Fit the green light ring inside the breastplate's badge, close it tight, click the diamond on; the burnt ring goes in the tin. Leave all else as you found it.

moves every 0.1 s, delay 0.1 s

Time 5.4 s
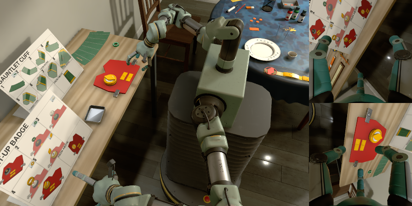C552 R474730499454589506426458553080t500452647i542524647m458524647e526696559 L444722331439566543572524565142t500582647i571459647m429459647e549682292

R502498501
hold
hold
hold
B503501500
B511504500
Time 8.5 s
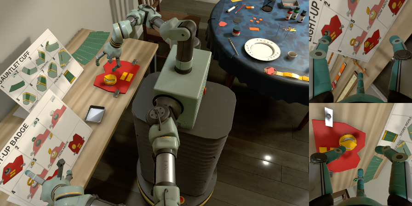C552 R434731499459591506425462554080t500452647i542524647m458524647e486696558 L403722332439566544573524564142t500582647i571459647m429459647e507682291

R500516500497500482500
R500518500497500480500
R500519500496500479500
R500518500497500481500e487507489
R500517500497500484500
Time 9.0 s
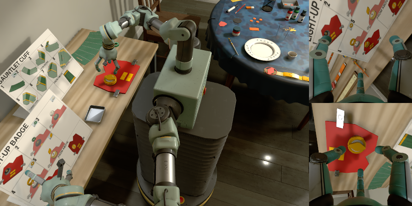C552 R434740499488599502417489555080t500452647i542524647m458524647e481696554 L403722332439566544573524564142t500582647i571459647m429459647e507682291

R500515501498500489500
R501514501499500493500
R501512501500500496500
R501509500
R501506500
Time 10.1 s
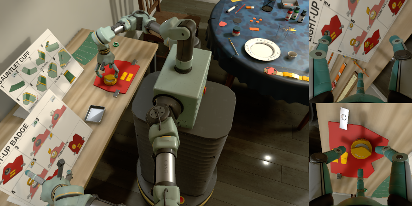C552 R434748499500600500417500556080t500452647i542524647m458524647e479700552 L403722332439566544573524564142t500582647i571459647m429459647e508682291

R500509501500509500500
R500513501500513500500
R499515501499517501500
R499517501499518501500e501512500
R500517501500519501500e501512500
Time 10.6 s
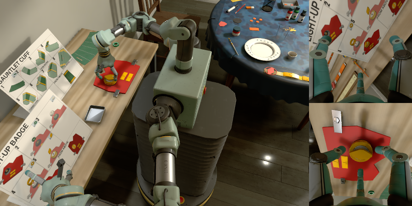C552 R434753499500600500427500569080t500452647i542524647m458524647e479702552 L403722332439566544573524564142t500582647i571459647m429459647e507682291

R501517501500519500500e500513498
R501513501500518500500e500507499
R501512501500516500500e500506499
R501510501500512500500
R501506501500509500500
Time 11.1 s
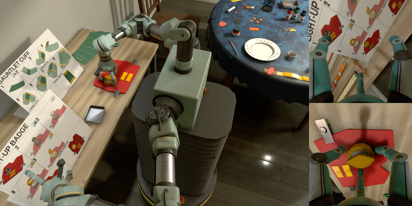C552 R434760499500600500449500586080t500452647i542524647m458524647e480707552 L403722332439566544573524564142t500582647i571459647m429459647e507683291

R501502501500512500500
R501500500500517500500
R501499500500522501500
R501499500500523501500
R501499500500524500500e498475501
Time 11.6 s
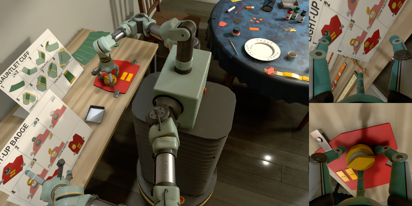C552 R434761499500600500473500596080t500452647i542524647m458524647e480705552 L403722332439566544573524564142t500582647i571459647m429459647e508683291

R502499499500524500500e496450498
R501498500500524500500e494427493
R501498500499523500500e493414483
R501498502499518501500e494431481
R501498503500511501500
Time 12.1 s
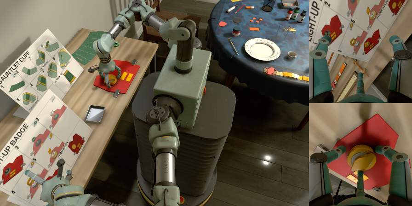C552 R434761498501600500504500600080t500452647i542524647m458524647e478683550 L403722332439566544573524564142t500582647i571459647m429459647e508682291

R501498503
Rt500501500i499500500m501500500
Rt500509495i492495494m508495494
Rt500505499i495497500m505497500
Rt500517497i481489495m519489495
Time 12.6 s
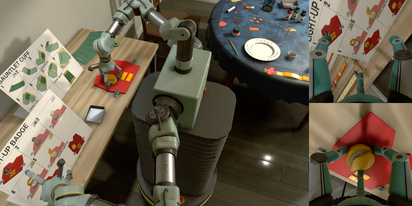C552 R434761499500600500510500599070t500457644i537521644m462522644e477673547 L403722332439566544573524564142t500582647i571459647m429459647e507682291

Rt500524494i471484490m530483489
Rt500530489i464480482m537479481
Rt500530488i464479480m538478480
Ri464479481
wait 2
R501499501500489500500
R501499501500476500500
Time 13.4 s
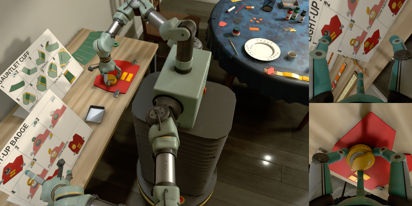C552 R434761499500600500510500599064t500461644i534520644m464520644e477673547 L403722332439566544573524564142t500582647i571459647m429459647e508682291

R501499500500458500500
R502499500500444500500m540482481
R502499501500435500500
R502499501500431500500
R501499501500431500500
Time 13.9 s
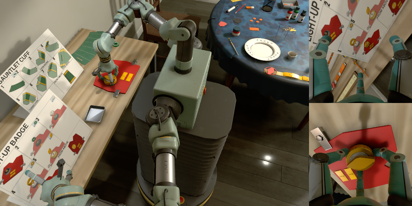C552 R434761499500600500443500582064t500461644i534520644m464520644e478680550 L403722332439566544573524564142t500582647i571459647m429459647e508682291

R501499501500431500500
R501499501500431500500
R501499501500432500500e501522504
R501499501500432500500
R500499501500432500500m539481480
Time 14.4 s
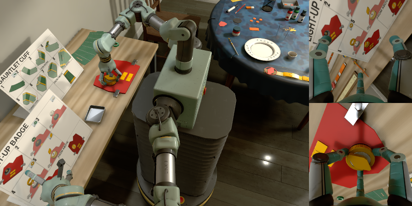C552 R434761499500600500400500504064t500461644i534520644m464520644e478687551 L403722332439566544573524564142t500582647i571459647m429459647e507682291

R500499501500431500500
R500499501500431500500
R500499501500432500500
R500499500500432500500e501521501
R500499500500432500500
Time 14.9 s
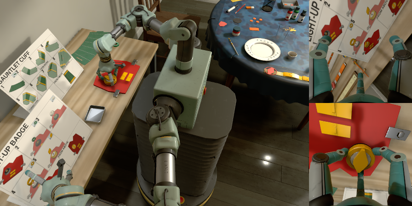C552 R434761499500600500454500411064t500461644i535519644m465521644e479696553 L403722332439566544573524564142t500582647i571459647m429459647e507682291

R500499500500432500500
R501499500500432500500
R501499500500431500500t500529489i463481481m537479481
R501499500499431500500e500523497
R501499500499431500500
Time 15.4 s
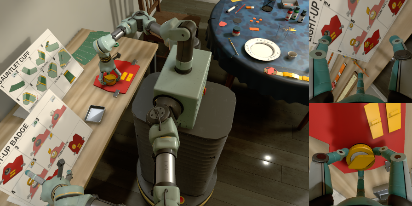C552 R434761499500600500542500409064t500461644i535519644m465521644e479703552 L403722332439566544573524564142t500582647i571459647m429459647e507682291

R501499500500432500500
R501499500500432501500
R501499500500432500500e499521494
R501499500500432500500
R501499500500432500500
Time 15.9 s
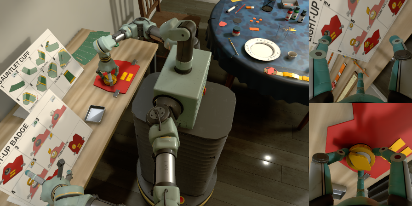C552 R434760499500600500599500489064t500461644i535520644m465521644e480712551 L403722332439566544573524564142t500582647i571459647m429459647e507682291

R501499500500432500500e499522492
R501499500500431500500
R501499501500431500500
R501499501500432500500e500515494
R501499501500434500500
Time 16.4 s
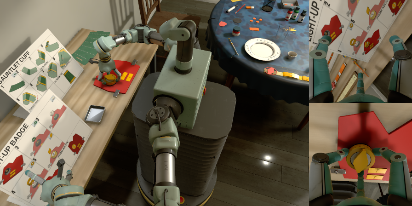C552 R433760499500600500561500579064t500461644i535520644m465521644e480721548 L403722332439566544573524564142t500582647i571459647m429459647e507682291

R501499501500443500500t500528489i463481481m537480482
R501499501500456500500t500522493i471485488m530485488
R501499501500473500500t500508499i489495498m511495498
Rt500499501i500500501m500500501
Rt500498502i502501502m499501502
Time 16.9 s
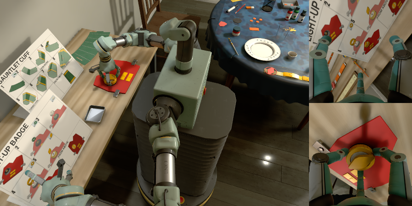C552 R434760499500600500488500599065t500460645i535520644m464521644e480726546 L403722332439566544573524564142t500582647i571459647m429459647e507682291

Rt500498502i503501502m498502502
Rt500498501i503501501m498502501
Rt500498500
hold
Rt500499500i501501500
Rt500498500i501501500
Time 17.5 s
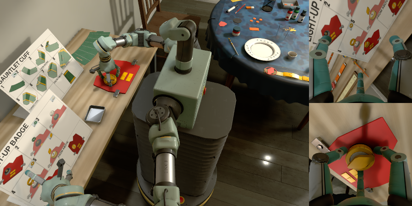C552 R434760499500600500484500599074t500455647i539522647m460523647e480726546 L403722332439566544573524564142t500582647i571459647m429459647e507682291

R501496500500502500500t500498500i502501500m499501500
R501493500500504500500t500498500i502501500
R501487499500507500500
R501483499500509500500m499500500
R501483499500509500500
R501486499500508500500t500503500i498499500m502499500
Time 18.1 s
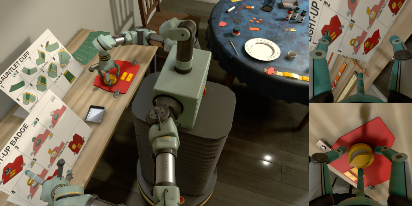C552 R433756499500600500493500600078t500453647i541523647m459524646e479720547 L403722332439566544573524564142t500582647i571459647m429459647e507682291

R500491499500514500500t500509494i490495491m510494491
R501495500500522500500t500512489i490494489m510494489
R501498500500538500500t500511487i491495488m509495488e499491502
R501499501500552500500t500506497i498498500m502499500
R501499500500562501500t500496503i499500498m501500498
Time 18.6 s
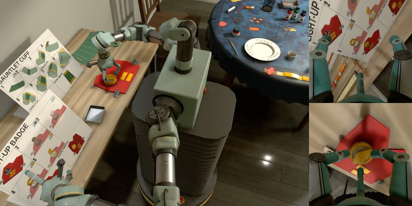C552 R433754498500600500519500598052t500466636i530517636m470517636e478716548 L403722332439566544573524564142t500582647i571459647m429459647e508682291

R501498501500565501500t500498500i499499497m501499497
R501498501500566501500t500501496
R501498501499566500500t500504497i498499499m502499499
R501499500499567500500t500501499i500500499m500500499e500481503
R501499500500567500500t500501500i498499499m502499499
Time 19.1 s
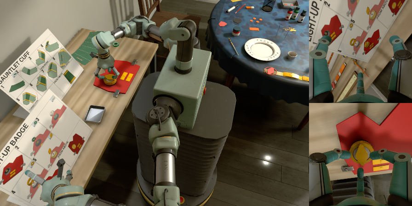C552 R433754498500600500591500541048t500467634i528516633m472516633e478707551 L403722332439566544573524564142t500582647i571459647m429459647e508682291

R501499501500567500500t500501498i501500500m499500500
R501499501500567500500
R502499501500567500500t500500499
R501498500500566500500e500483501
R501498500500566501500
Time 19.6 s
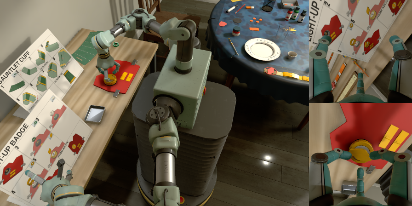C552 R433754498500600500578500437048t500468633i528516633m472516633e479696552 L403722332439566544573524564142t500582647i571459647m429459647e508682291

R501499500500566500500
R502499500500567500500
R501498500500566500500
R501498501500558500500
R501499501500546500500
